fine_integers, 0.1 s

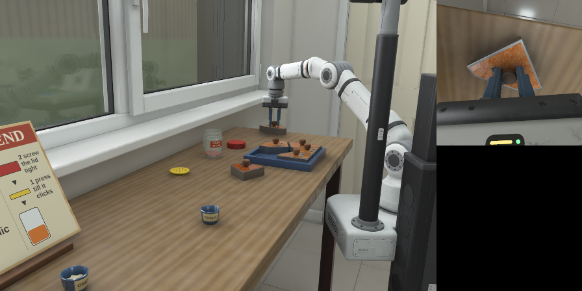R 674 342 52, 0 0 -100, -19 -98 0, 23. Base. Camera -1159 552 415, 97 2 -25, 3 -100 1
67407,34231,5209,-31229,3041,20,2278,0,0,0

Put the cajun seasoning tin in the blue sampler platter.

66509,34346,8765,-31236,2973,25,1188,-17,0,1
